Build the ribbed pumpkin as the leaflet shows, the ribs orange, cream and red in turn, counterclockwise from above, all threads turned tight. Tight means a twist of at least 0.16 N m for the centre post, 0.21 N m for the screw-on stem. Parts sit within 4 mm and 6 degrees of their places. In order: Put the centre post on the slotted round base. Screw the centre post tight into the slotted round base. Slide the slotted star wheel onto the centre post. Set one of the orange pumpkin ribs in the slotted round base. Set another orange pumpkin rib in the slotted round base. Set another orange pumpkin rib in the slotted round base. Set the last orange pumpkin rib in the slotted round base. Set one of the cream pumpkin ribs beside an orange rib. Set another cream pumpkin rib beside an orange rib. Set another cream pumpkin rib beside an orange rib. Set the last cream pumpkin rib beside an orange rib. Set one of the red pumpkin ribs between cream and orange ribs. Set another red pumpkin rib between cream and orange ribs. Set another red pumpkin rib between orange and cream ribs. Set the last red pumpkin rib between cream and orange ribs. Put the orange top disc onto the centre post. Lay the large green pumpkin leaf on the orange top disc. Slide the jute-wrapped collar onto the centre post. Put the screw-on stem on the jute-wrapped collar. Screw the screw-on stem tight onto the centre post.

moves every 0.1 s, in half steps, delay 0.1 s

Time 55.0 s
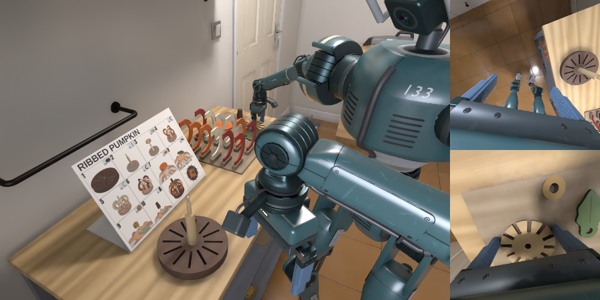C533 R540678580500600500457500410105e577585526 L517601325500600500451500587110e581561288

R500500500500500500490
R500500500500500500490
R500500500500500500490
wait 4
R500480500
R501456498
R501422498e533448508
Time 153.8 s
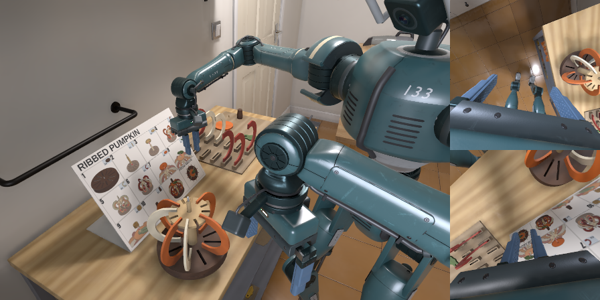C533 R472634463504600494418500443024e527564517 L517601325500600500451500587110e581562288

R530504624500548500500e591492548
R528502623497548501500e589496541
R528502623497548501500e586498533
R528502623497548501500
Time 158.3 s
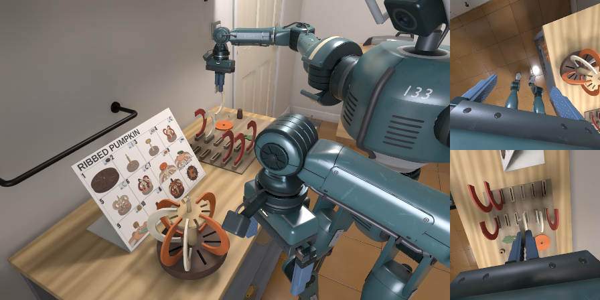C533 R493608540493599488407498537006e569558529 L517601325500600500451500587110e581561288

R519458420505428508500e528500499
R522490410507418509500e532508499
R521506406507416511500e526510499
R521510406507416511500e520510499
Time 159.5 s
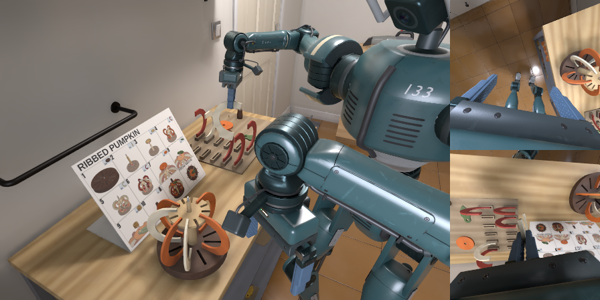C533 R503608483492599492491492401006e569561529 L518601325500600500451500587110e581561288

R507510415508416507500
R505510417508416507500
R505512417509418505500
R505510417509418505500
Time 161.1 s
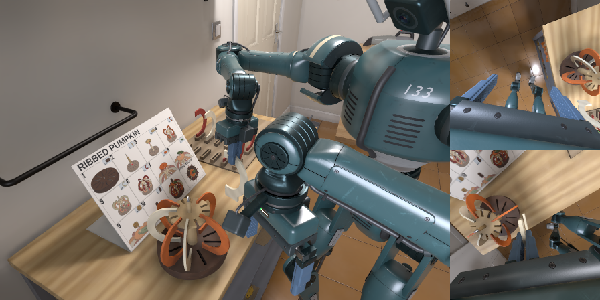C533 R502618412491600499564507576006e500566487 L517601325500600500451500587110e581561288

R486510427508418501500e467506422
R488508432508422501500e473504427
R490512441508432503500e480504437
R491530461505454504500e489510460
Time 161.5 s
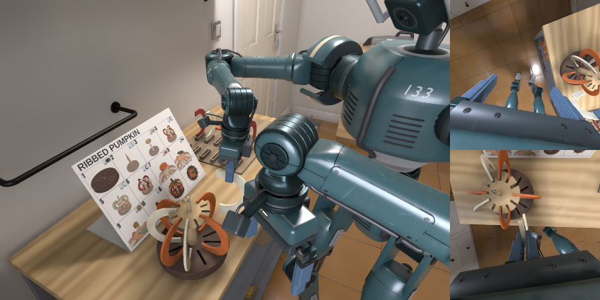C533 R499620398490599501513501599006e494567471 L517601325500600500451500587110e581561288

R490552480502476505500e496520482
R487564495501490509500e500524494
R480566503499498515500
R482558504499500515500
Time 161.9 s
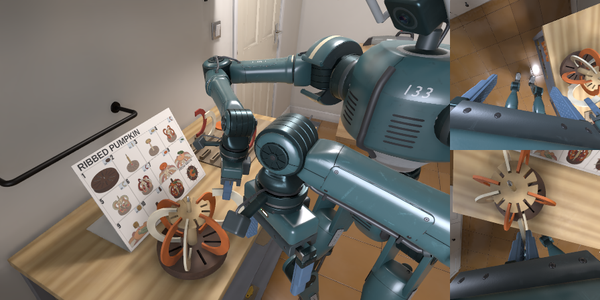C533 R496633395483599501502499600006e493572469 L517601325500600500451500587110e581561288

R486546503500500513500
R491524501
R497508501
hold
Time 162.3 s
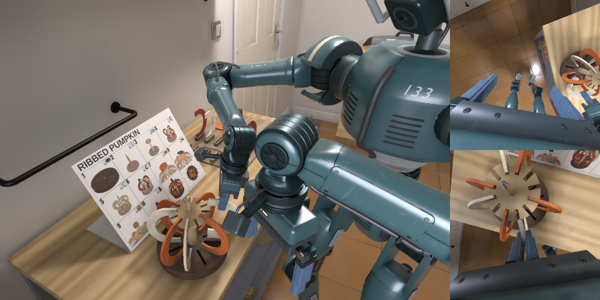C533 R494639396478597501502499600006e494575468 L517601325500600500451500587110e581561288

hold
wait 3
R495502496
R490506492
R488508491
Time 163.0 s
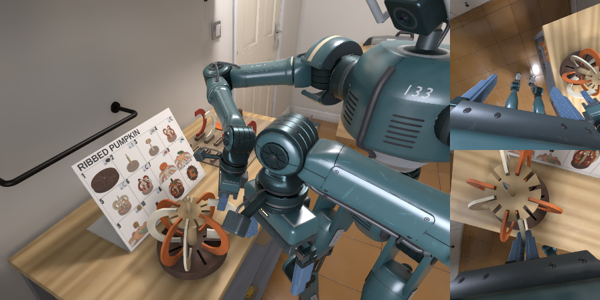C533 R493639395478597501502499600006e494575468 L518601325500600500451500587110e581561288

R490506492
R495506496
R499506497
R500506500
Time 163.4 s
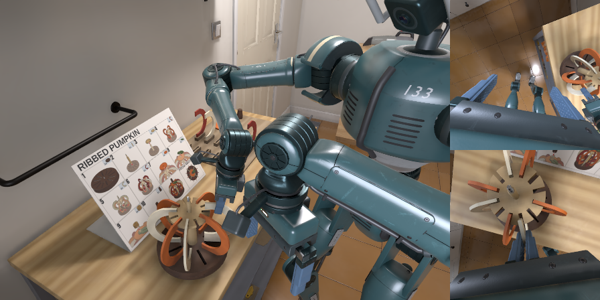C533 R492641394478597501502499600006e493576467 L517601325500600500451500587110e581561288

R500504500
hold
R500502500
hold
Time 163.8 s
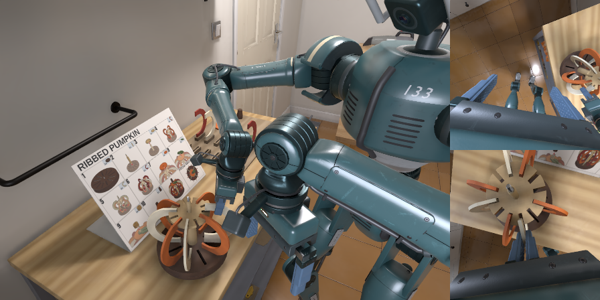C533 R492642394478597501502499600006e494576467 L517601325500600500451500587110e581561288

R500500500
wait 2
R503500499
R503502499
R502504501
R500506500
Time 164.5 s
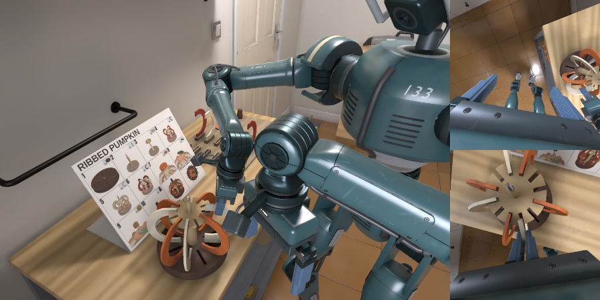C533 R492642394477597501502499600006e494576467 L517601325500600500451500587110e581561288

R500506500
R497508501499500496500
R496508501500500494500
R494510500500500494500
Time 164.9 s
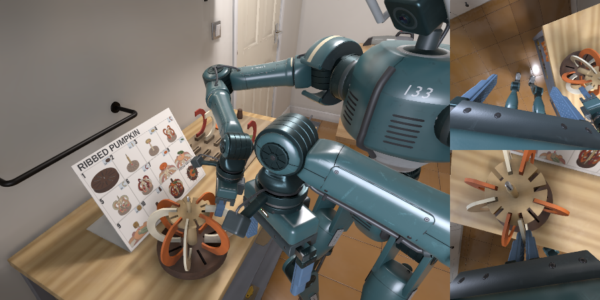C533 R491643394479598501502499600006e494577467 L517601325500600500451500587110e581561288

R494510500500500494500
R494508500499500496500
R496506501499500496500
R496504501
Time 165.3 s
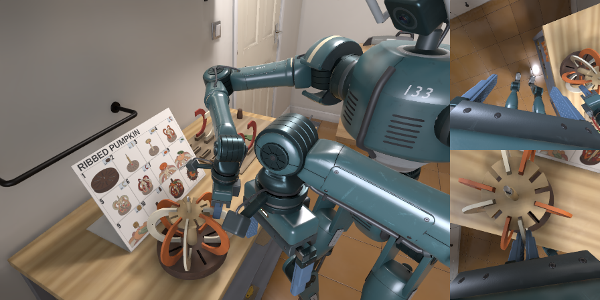C533 R490645394483599501502499600006e494578467 L517601325500600500451500587110e581561288

R498502499
hold
hold
R500500500500500500518
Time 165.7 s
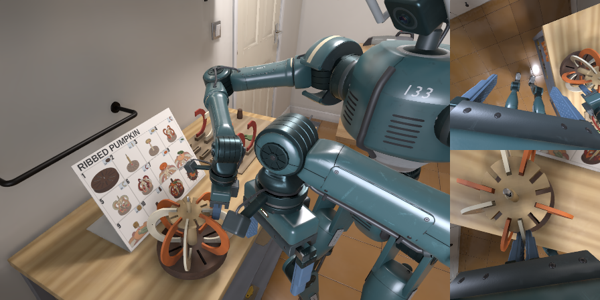C533 R490646394484599501501499600006e494578467 L517601325500600500451500587110e581561288

hold
hold
hold
hold
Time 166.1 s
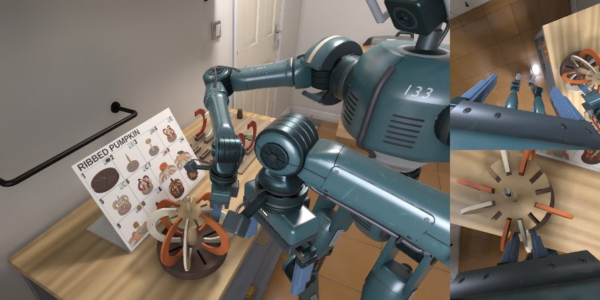C533 R490646394484599501501499600024e494578467 L517601325500600500451500587110e581561288

hold
R500490500
R500474500
R499456502500502500500
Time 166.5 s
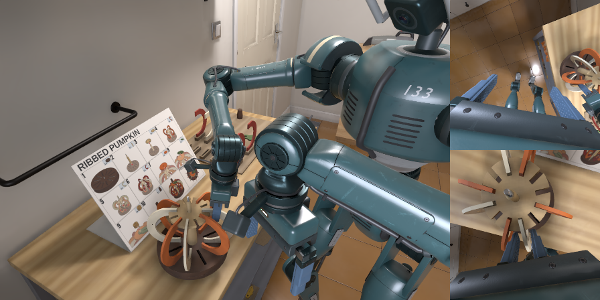C533 R490643394484599501501499600024e494577467 L517601325500600500451500587110e581561288

R501442504
R498448516498514499500
R498466535494534500500
R496486558490554498500
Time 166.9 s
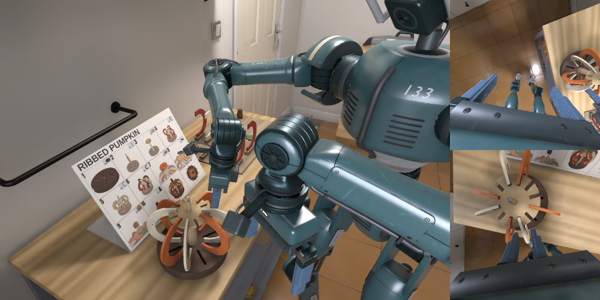C533 R490633398484599501514502599024e494573472 L518601325500600500451500587110e581561288

R494496575488570498500
R493502583486578497500
R495502583486580497500
R495502585488582498500
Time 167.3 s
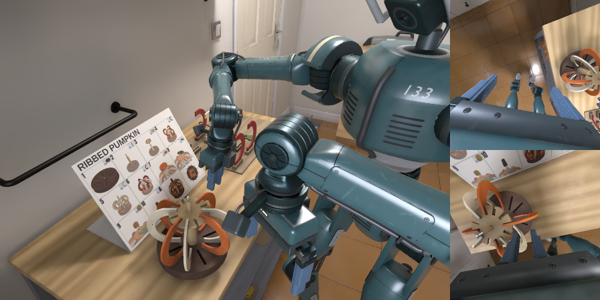C533 R489633415485599499564511576024e502572490 L517601325500600500451500587110e581561288

R495502585488582498500
R495504585487580495500
R493502583487580495500
R493502583489582496500
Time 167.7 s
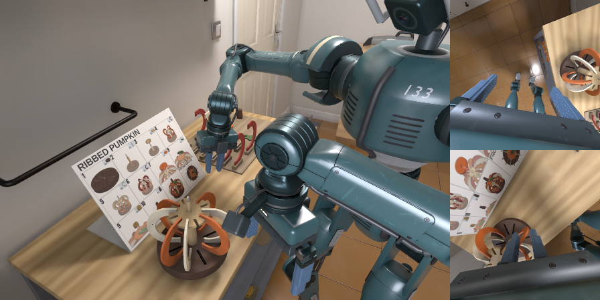C533 R487633434486599497596514524024e514569507 L517601325500600500451500587110e581561288

R495502583489582496500
R495502585487580495500
R493502585487580495500
R493502585489580494500
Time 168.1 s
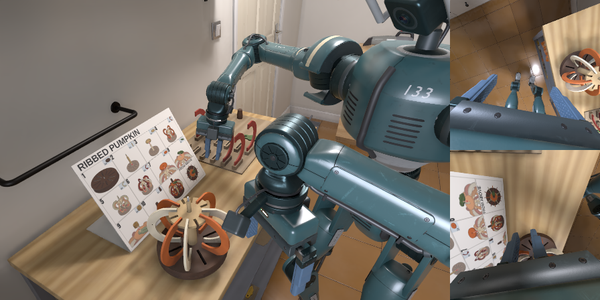C533 R486634452487599495592510463024e529563519 L518601325500600500451500587110e581561288

R493502583489580494500e562482533
R495504583489580494500e564486530
R495502585489580494500
R493502585489580494500
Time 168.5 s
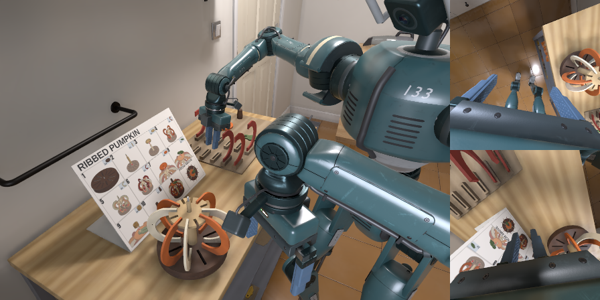C533 R485634471488599494555501417024e543559525 L517600325500600500451500587110e581561288

R493502585490580492500
R493502585490582492500
R493502585490582492500e541496511
R495502585490580492500
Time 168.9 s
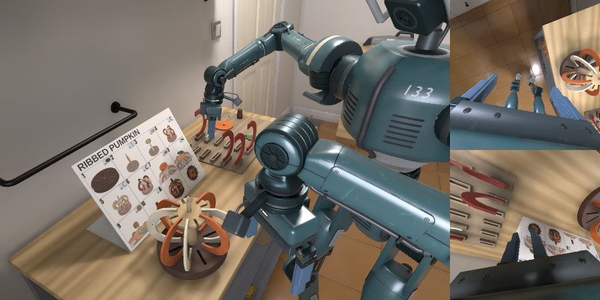C533 R484635489490599492497492400024e552557527 L517601325500600500451500587110e581561288

R493502585490580492500
R495504585491580490500
R493502585491580490500e518498502
R493502585491580490500e510504502
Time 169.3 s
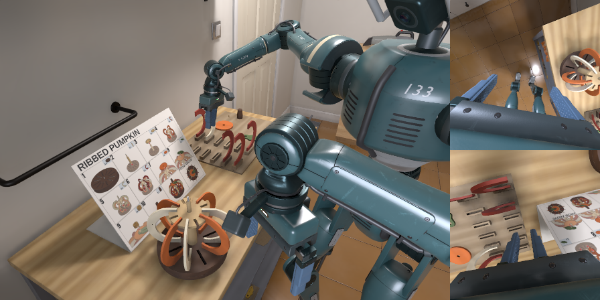C533 R483635508491599490440487421024e557556528 L518601325500600500451500587110e581561288

R493502585491580490500e504506501
R493502585493580491500
R493502585493580491500
R493502585491580488500
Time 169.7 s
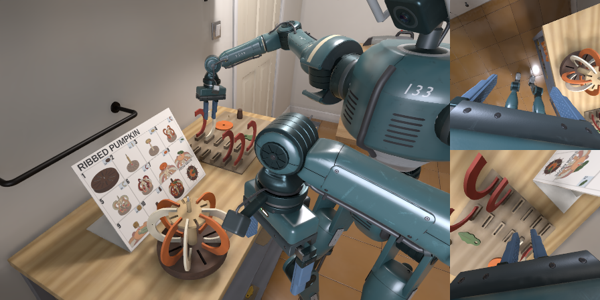C533 R482636526491599489405488471024e557556528 L518601325500600500451500587110e581561288

R495502585491580488500e482510498
R493502583493576489500
R493502578493572489500
R496502564495560490500
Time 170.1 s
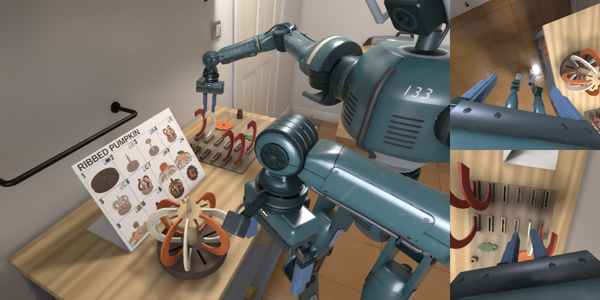C533 R481636544493599487404497528024e552558527 L518601325500600500451500587110e581562288

R497502544498542495500
R498502523499522497500
R501500509
hold
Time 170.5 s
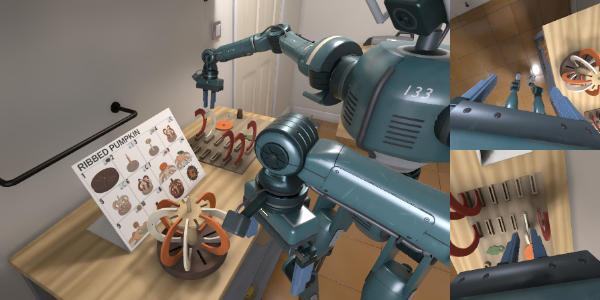C533 R480636550493599487412500547024e548559527 L517601325500600500451500587110e581562288

R500500500500500500500
hold
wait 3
R500522500
R499542502
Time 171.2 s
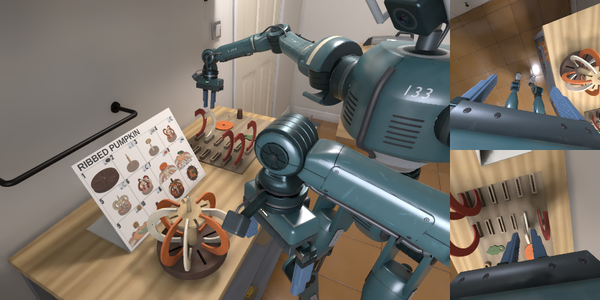C533 R480638550493599486412500547024e548559526 L518601325500600500451500587110e581562288

R499552502
R501548503
R500528500
R500508500
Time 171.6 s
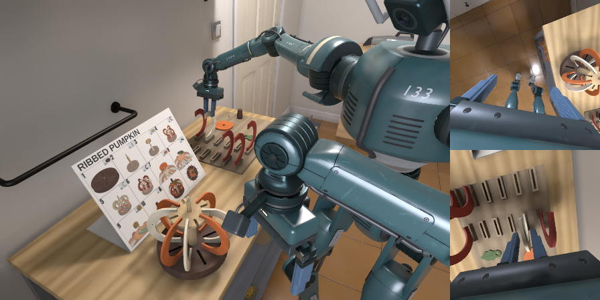C533 R480647550493599487412500547024e544561525 L517601325500600500451500587110e581562288

hold
hold
R500500500500502500476
hold
R500500500500500500500
